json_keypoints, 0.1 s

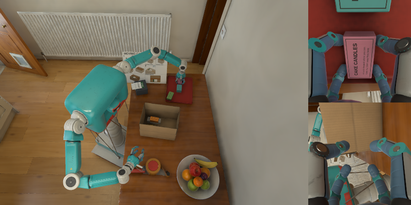R 425 -182 910, 1 94 -34, -70 -24 -67, 44, tips 0 -29 124, 29 0 123, 0 28 123, -29 0 124. L 415 659 768, 0 -2 -100, -44 -90 2, 59, tips 0 36 123, 37 0 123, 0 -37 124, -37 0 123. Base. Camera 682 -514 2129, -23 50 -83, 90 44 1
{"right": {"points": [424.1, -294.7, 950.9, 447.4, -174.2, 931.6, 402.4, -189.4, 888.8], "thumb": [0.0, -29.0, 123.5], "index": [29.0, 0.0, 123.2], "middle": [0.0, 28.3, 123.2], "ring": [-29.3, 0.0, 123.6]}, "left": {"points": [415.1, 661.0, 888.5, 397.5, 623.5, 769.1, 432.7, 694.3, 767.8], "thumb": [0.0, 35.8, 123.4], "index": [36.5, 0.0, 123.5], "middle": [0.0, -36.7, 123.7], "ring": [-36.7, 0.0, 123.2]}, "base": [0.0, 0.0, 0.000]}

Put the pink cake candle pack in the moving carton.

{"right": {"points": [424.2, -294.8, 950.8, 447.4, -174.4, 931.4, 402.7, -189.4, 888.8], "thumb": [0.0, -29.5, 123.3], "index": [29.1, 0.0, 123.1], "middle": [0.0, 28.7, 123.7], "ring": [-29.5, 0.0, 123.4]}, "left": {"points": [414.8, 660.6, 888.1, 403.7, 636.2, 768.5, 426.0, 681.0, 767.8], "thumb": [0.0, 21.1, 118.4], "index": [14.3, 0.0, 115.5], "middle": [0.0, -14.4, 115.7], "ring": [-15.5, 0.0, 116.2]}}
